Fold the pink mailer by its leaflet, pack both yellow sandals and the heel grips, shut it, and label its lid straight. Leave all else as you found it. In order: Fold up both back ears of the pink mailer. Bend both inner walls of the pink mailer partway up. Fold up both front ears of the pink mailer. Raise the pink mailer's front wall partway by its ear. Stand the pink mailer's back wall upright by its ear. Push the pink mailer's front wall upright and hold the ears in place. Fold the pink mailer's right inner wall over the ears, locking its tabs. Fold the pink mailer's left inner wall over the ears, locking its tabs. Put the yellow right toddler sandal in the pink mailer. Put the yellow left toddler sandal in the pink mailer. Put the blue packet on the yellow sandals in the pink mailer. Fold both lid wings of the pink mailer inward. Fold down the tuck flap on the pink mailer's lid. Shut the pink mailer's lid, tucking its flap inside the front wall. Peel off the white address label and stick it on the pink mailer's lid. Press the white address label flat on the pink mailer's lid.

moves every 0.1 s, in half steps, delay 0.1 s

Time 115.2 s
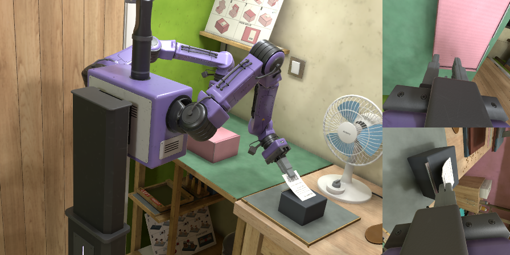C523 R607681603551558436536418455000e566577598 L544672727492599492427489433028e467606712

R500434500e473464465
R500438500e474468470
R500458500e482480480
hold
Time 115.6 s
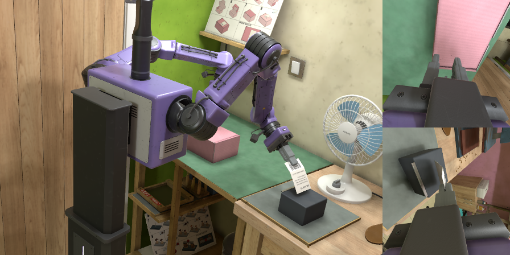C523 R607669604551558436536418455000e561570592 L544672727492599492427489433028e467606712

hold
hold
hold
hold
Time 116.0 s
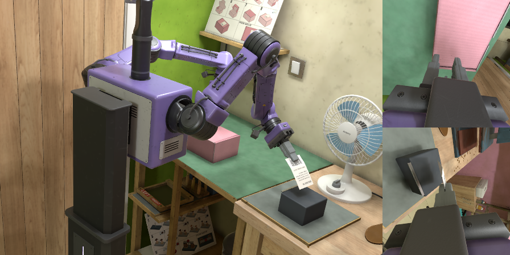C523 R607667604551557436536418455000e560569590 L544672727492599492427489433028e467606712

R505494532499474504500
R512490564496448509500
R515486587495430511500e511500468
R512486593495426511500e520506457
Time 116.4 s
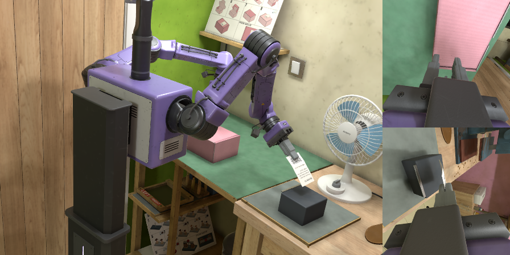C523 R608666609558558444544419462000e560568589 L544671727492599492427489433028e467606712

R505486597497426512500e523508454
R495488602497426512500e522512458
R477490612500426510500e522514468
R454494621502428509500e518514484
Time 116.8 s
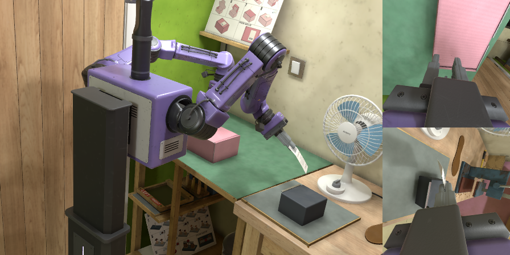C523 R609663629574563478563423493000e565570581 L544672727492599492427489433028e467606712

R431498624503434507500e514512503
R417500621505438505500e508510520
R408504618505444505500e505508532
R404504616505448505500e500508543
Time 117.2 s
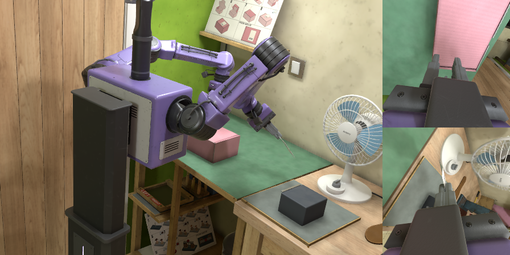C523 R598663649575566506564425516000e566572582 L544672727492599492427489433028e467606712

R401506613505452503500e496510552
R401508611508456502500e490510561
R398510606508462500500e482510572
R397512604508466500500e474512580
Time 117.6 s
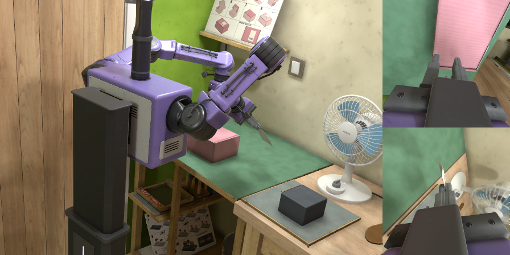C523 R578664672567566533557425534000e564574596 L544672727492599492427489433028e467606712

R393514601509472498500e461514590
R392516598510478494500e450518593
R392516595510482492500e441524595
R395516591510484492500e437528588
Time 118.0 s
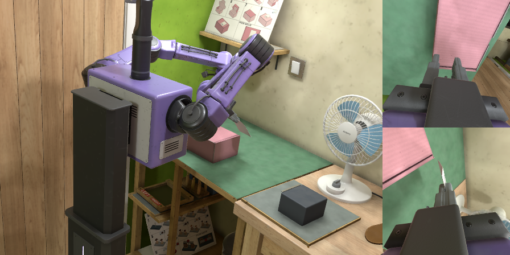C523 R558666691562563547549422539000e555577613 L544672727492599492427489433028e467606712

R411514576508486494500e445526572
R429512558507488497500e457524552
R458508533e474516531
R478504516502496498500e486508515
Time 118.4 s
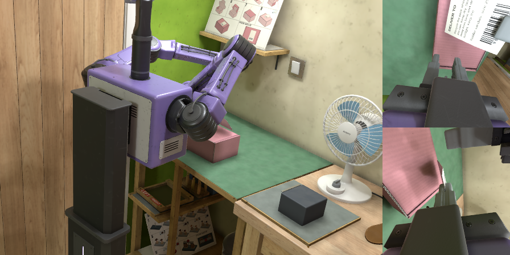C523 R543669704560558555543419539000e546581624 L543672727492599492427489432028e467606712

hold
R498500502
hold
hold
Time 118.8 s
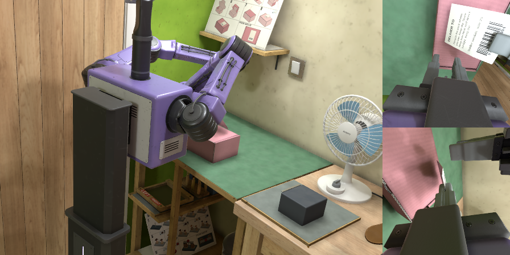C523 R541669705560557555542418539000e545582625 L544672727492599492427489433028e467606712

hold
R500512500
R500524500
R495532497
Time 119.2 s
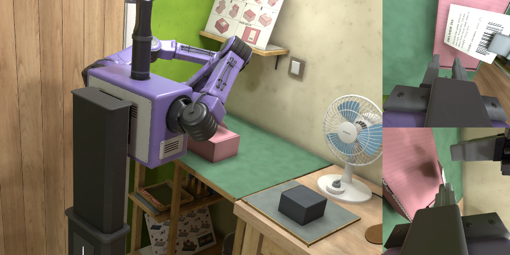C523 R541670705560557555542418539000e545582625 L544671727492599492427489433028e467606712

R489530493 L501504494
R484530488 L511518468500500502500
R483532484 L522536439e521514488
R484536482 L523558425503500497500e515516495
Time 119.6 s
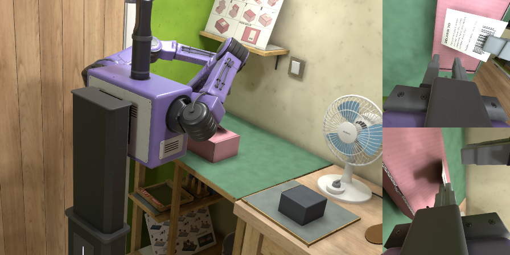C523 R538677704560557556542418539000e542585629 L545675722491599492427488432028e469607711

R487538485 L515568434508500492500e499510504
R490540490e498524518 L504560456509500490500e490504510
R491538494e511532517 L497546479509500490500
R495532497e520534513 L495526493
